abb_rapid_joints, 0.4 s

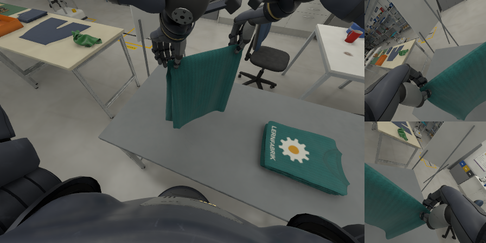R joints 111 40 -94 96 89 -61 28, 594 -104 1233, 5 3 -100, 85 53 6, 3, tips 15 40 123, 21 59 126, 4 58 125, -12 54 123, -27 54 109. L joints 135 23 -112 115 90 -89 114, 479 87 1234, 5 3 -100, -87 -49 -6, 3, tips 18 -42 122, 20 -62 126, 4 -59 125, -13 -54 122, -27 -56 110. Torso joints 782. Base. Head 8 57. Camera 119 10 1480, 53 8 -84, 15 -99 0
T_ROB_R: MoveAbsJ [110.8,40.3,-94.2,96.2,89.0,-61.0,27.9], vmax, fine, tool0;
T_ROB_R: g_MoveTo 3.3;
T_ROB_R: Set_thumb [15.0,40.3,123.0];
T_ROB_R: Set_index [20.8,59.3,125.8];
T_ROB_R: Set_middle [4.0,57.9,125.1];
T_ROB_R: Set_ring [-12.5,54.2,122.7];
T_ROB_R: Set_little [-27.5,54.0,109.1];
T_ROB_L: MoveAbsJ [134.9,22.6,-111.5,115.0,89.9,-89.0,114.3], vmax, fine, tool0;
T_ROB_L: g_MoveTo 3.2;
T_ROB_L: Set_thumb [18.0,-42.2,122.4];
T_ROB_L: Set_index [19.5,-61.7,126.1];
T_ROB_L: Set_middle [4.1,-59.2,125.1];
T_ROB_L: Set_ring [-12.9,-54.5,121.6];
T_ROB_L: Set_little [-27.4,-55.9,109.6];
Set_torso [782.4];
Set_base [0.0,0.0,0.0];
Set_head [8.5,57.3];

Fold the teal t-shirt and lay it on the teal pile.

T_ROB_R: MoveAbsJ [114.3,41.6,-97.1,101.7,83.4,-62.7,41.3], vmax, fine, tool0;
T_ROB_R: g_MoveTo 0.0;
T_ROB_R: Set_thumb [18.5,67.6,109.7];
T_ROB_R: Set_index [20.3,39.7,117.6];
T_ROB_R: Set_middle [4.6,49.5,121.3];
T_ROB_R: Set_ring [-12.8,52.4,121.4];
T_ROB_R: Set_little [-27.1,54.7,109.1];
T_ROB_L: MoveAbsJ [134.3,25.6,-112.0,115.5,85.4,-85.4,107.5], vmax, fine, tool0;
T_ROB_L: g_MoveTo 0.0;
T_ROB_L: Set_thumb [18.8,-68.3,109.3];
T_ROB_L: Set_index [19.5,-41.7,118.1];
T_ROB_L: Set_middle [4.6,-50.8,121.7];
T_ROB_L: Set_ring [-12.9,-53.5,121.6];
T_ROB_L: Set_little [-27.4,-55.8,109.6];
